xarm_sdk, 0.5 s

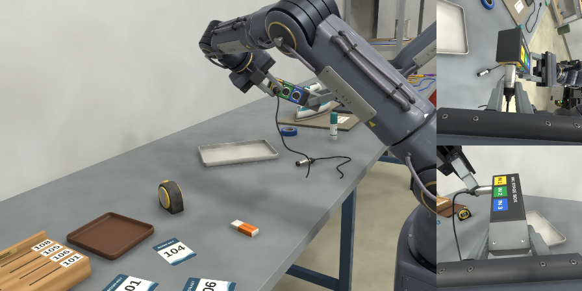R 524 -109 997, 74 62 -26, 65 -76 0, 56. L 558 14 1047, -13 -77 -63, -56 -46 69, 18. Camera -72 819 1229, 70 -65 -31, -70 -72 -7
right.set_servo_cartesian([523.7, -109.1, 997.2, 180.0, -75.1, 40.3])
right.set_gripper_position(431)
left.set_servo_cartesian([558.2, 13.5, 1046.6, 132.4, -21.7, -28.6])
left.set_gripper_position(137)

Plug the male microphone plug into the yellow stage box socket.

right.set_servo_cartesian([523.6, -109.3, 998.0, 179.9, -75.4, 40.3])
right.set_gripper_position(353)
left.set_servo_cartesian([562.9, 8.5, 1046.7, 132.4, -21.7, -28.6])
left.set_gripper_position(0)
